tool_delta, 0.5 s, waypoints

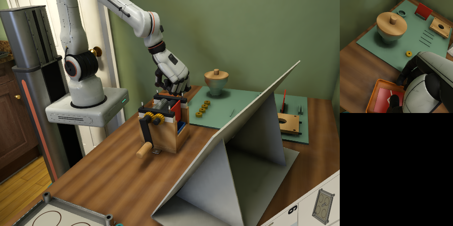R -24 413 984, -24 93 28, 90 33 -30, 14, tips 24 42 155, 24 92 157, 9 61 105, -14 57 94, -30 56 84. Base. Camera 463, -3 46 89, 100 6 0

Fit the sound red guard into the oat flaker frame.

R512479442481482510499t500500500i500499500m500500500r500500500l500500500 B500500500
